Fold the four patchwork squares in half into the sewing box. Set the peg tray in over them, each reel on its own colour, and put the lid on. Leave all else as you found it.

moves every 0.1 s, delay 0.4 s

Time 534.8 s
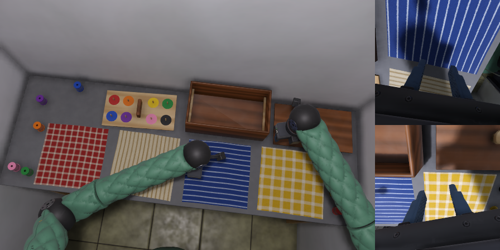C572 R588787330500600499599500513044e641750217 L509805307500600500489500401044e395778259

R497500498500498500500
R493502496500495500500e494507502
R489504493500490499500e491512501
R484507490500485499500e488515499
R480510487500481500500e486518497
R477512484500478500500e484521496
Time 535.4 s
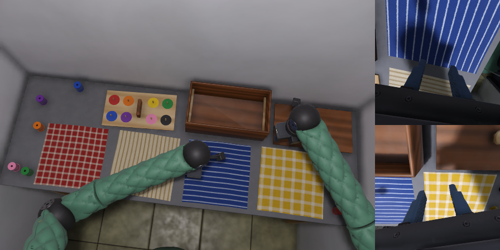C572 R588788330500600499599501514044e641750217 L508804306500600500490500401044e395778259

R474513482500475500500e482524494
R472513481500473500500e480525493
R471513479500472500500e478525492
R471513477500470500500e477526490
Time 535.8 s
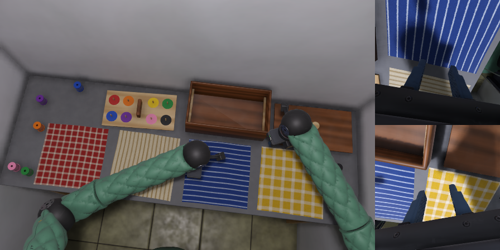C572 R582791326500600499594500534044e637755215 L508804306500600500490500401044e395778259

R471512477500470500500e477525488
R473510478500472500500e477524488
R476508479500474500500e478521489
R479507480500476500500e480519489
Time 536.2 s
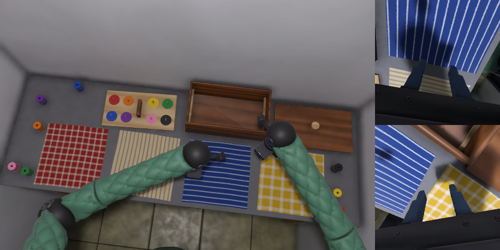C572 R571797319500600499575500567044e630765210 L508804306500600500490500401044e395778259

R481505482500479500500e482516490
R484504485500483500500e484514492
R488502488500487500500e488511494
R491501491500491500500e491507496
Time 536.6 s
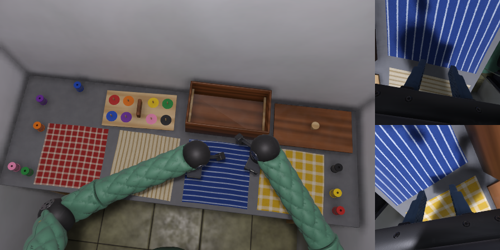C572 R560802310500600499541500591044e622775203 L508804306500600500490500401044e395778259

R495499495501495500500e495504499
Re497502502
hold
hold
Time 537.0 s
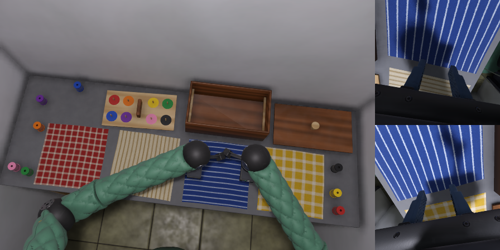C572 R554805303500600499515501599044e616781198 L508804306500600500490500401044e395778259

hold
hold
hold
R499498498
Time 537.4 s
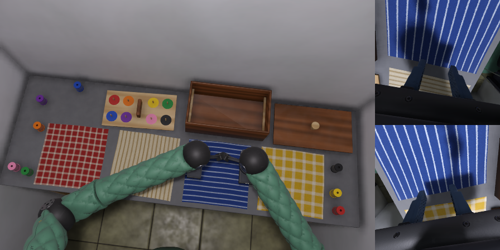C572 R552805302500600500511500599044e615782197 L508804306500600500490500401044e395778259

R498497498
hold
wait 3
R499499499e498497503 L499499499e503497500
Re498494501 Le502494499
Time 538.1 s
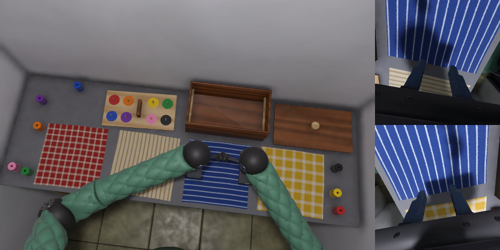C572 R552804302500600500511500599044e615782197 L508804306500600500490500401044e395778259

Re498491500 Le502490499
Re497489499 L499500499e502488498
Re497487499 Le502487497
Re497484498 Le502485497
Re496483498 Le502483497
Re496482498 Le502482496
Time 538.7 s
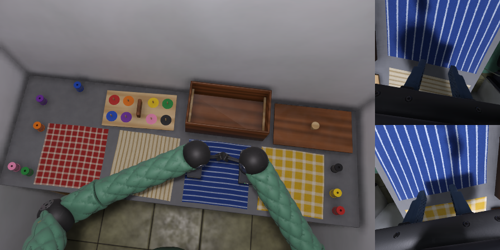C572 R552804302500600500511500599044e614779196 L508804306500600499490499401044e395776258

R499499499e496482498 Le503482496
Re496482499 Le503482496
Re495482499 Le503482496
Re495483500 Le503483497
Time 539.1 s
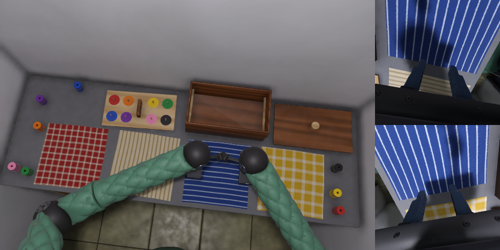C572 R552804302500600500511500599044e614773194 L508805306500600499490499401044e394770256

Re496485500 L499498499e504484498
Re496487501 Le504486498
Re496489502 Le504488499
R500497499e497492503 L499498499e504491500
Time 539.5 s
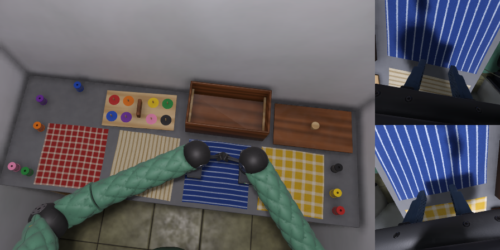C572 R552805302500600500511500599044e613765192 L508805306500600499489499401044e394763254

Re498495503 Le504494501
hold
hold
L499498499
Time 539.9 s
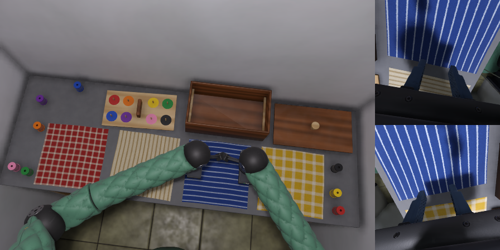C572 R552805302500600500511500599044e611759191 L508805306500600499490499401044e395757252

R499498499
hold
hold
R499500499 L499500499
R499503499 L499503499
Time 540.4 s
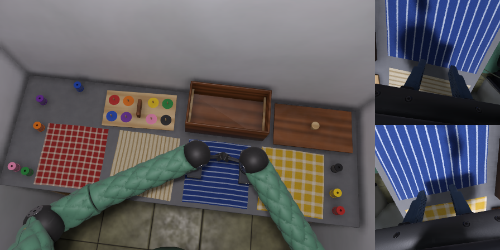C572 R552804302500600500511500599044e611758190 L508804306500600500490500401044e395756252

R499508499 L500509499
R500513498 L500514499
R500519498 L500519498501500500500
R500523498 L501523498
R500522498 L500522499
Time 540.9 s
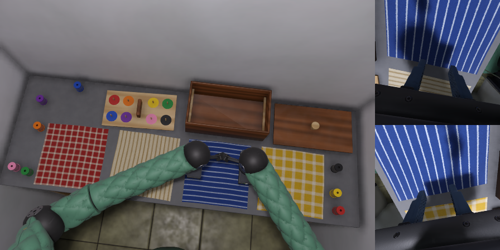C572 R552806302500600500511500599044e611758190 L508806306500600500490500401044e395756252

R500519498 L500518500
R500513499 L500512499
R499507499 L500508499
R499502499 L499503499
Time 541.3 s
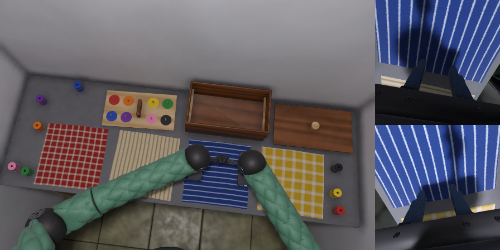C572 R553815301500600500511500599044e610758189 L509815306500600500489500401044e396757250

hold
hold
hold
R500499500 L500500499
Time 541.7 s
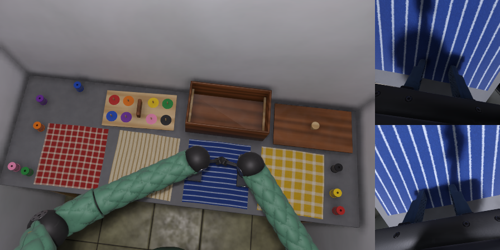C572 R553820301500600500511500599044e609759188 L509820306500600500490500401044e397758249

R500501500 L500501499
R499501499 L499501499
R499501499 L499501499
R499501499 L499501499
R499501499 L499502499
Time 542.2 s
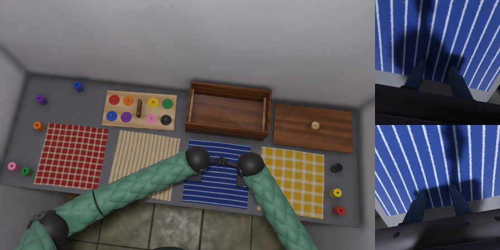C572 R553821301500600500511500599044e609759188 L509821306500600500490500401044e397758248

R499502499
hold
hold
R499502499500500500490 L499501499500500501490
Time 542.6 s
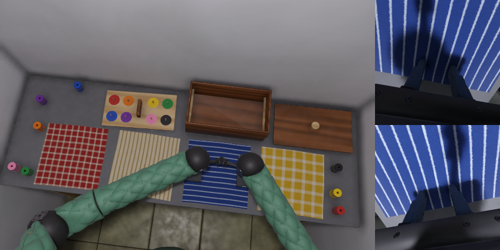C572 R553822301500600500511500599044e609759188 L509821306500600500489500401044e397758248

R499501499500500500490 L499501499500500500490
R499501499500500500490 L499501499501500500490
L499501499501500500490
R499501499500500500490 L499501499500500500490
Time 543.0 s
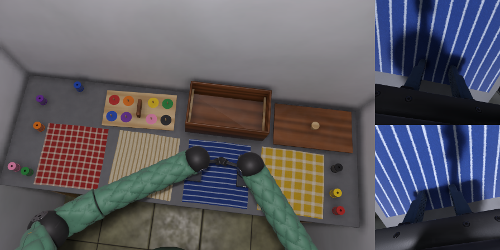C572 R553822301500600500511500599044e609759188 L509822306500600500489500401044e397758248

R499501499500500500490 L499501499500500500490
R499501499500500500490 L499501499500500500490
R499501498500500500490 L499501499500500500492
R499502498500500500492 L499501499500500500494
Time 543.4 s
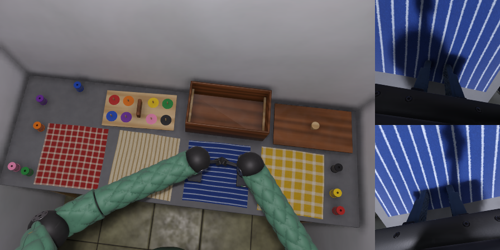C572 R553822301500600500511500599026e609759189 L509821306500600500489500401022e397758248

R499501498500500500492
L499501499500500500495
R499501499500500500495
hold
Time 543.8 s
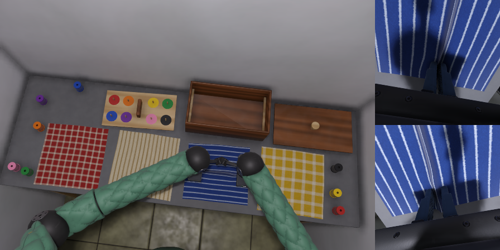C572 R553822301500600500511500599007e609759189 L509821306500600500489500401004e397758248

hold
R499502499
hold
L499502499
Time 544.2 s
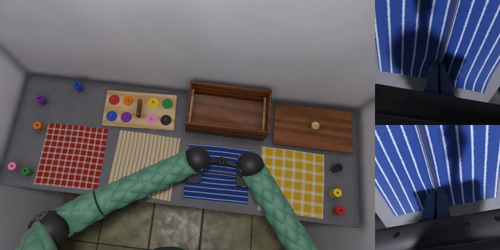C572 R553822301500600500511500599002e609759189 L509821306500600500489500401002e397758249

R500501499
L499501499
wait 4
R499502499
hold
R499501499 L499502499
hold
hold
R500499499 L499499499
R500496499 L499496499
R499489498 L499490498
R499482498 L499483498
R499475498 L499476498
R499472499 L499471499
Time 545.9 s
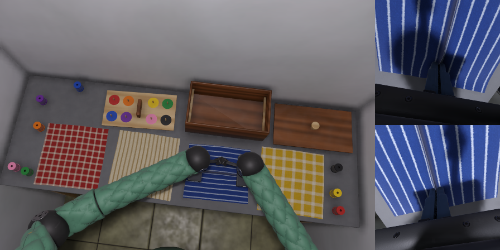C572 R553822301500600500511500599002e609759189 L509821306500600500489500401002e397758249

R499467499 L499466499
R500466499e503496509 L500465500500501500500
R500464500e502497510 L500464501
R500464502500500499500e502497512 L500465501500500500500
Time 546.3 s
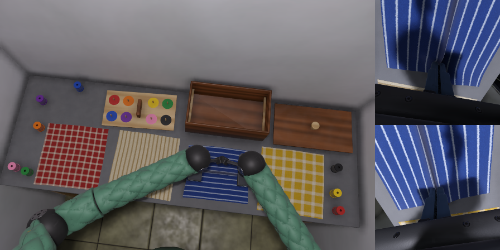C572 R553816301500600500511500599002e611758189 L509816306500600500489500401002e396758249

R500465505502500499500 L500466503502500500500
R500465507503500499500 L501465507504500499500
R501465509505500499500 L501464510505500499500
R502465512507500499500 L502465512507500499500
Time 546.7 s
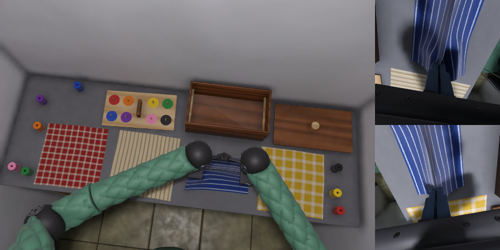C572 R553801301500600500511500599002e613756191 L509801306500600500489500401002e395755253

R503466514508500499500 L503466514508501499500
R503467516508500499500e501497512 L503468515508501499500
R503469519509500499500e499498514 L503469520509500499500
R503472522509500499500 L504472523509500499500
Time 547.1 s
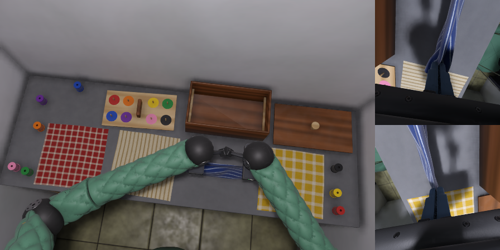C572 R553787304501600504511496599002e616754195 L510787309501600505489505401002e395752257

R505476527510501499500 L505477527509500499500
R505482530509500499500 L506482530509500499500
R505488530509500499500 L506488530509500499500
R505492529508500499500 L505492529509500499500
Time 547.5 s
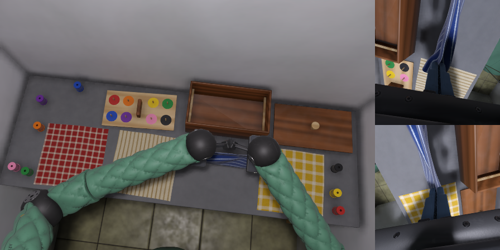C572 R555774312502599516511484598002e617752199 L512774317502599517488517402002e395747263

R504495523507500499500 L504495523507500499500
R503496518506500499500e494502509 L503495518505500499500
R501496511 L501496512504500499500
R500497506503500500500 L500497506
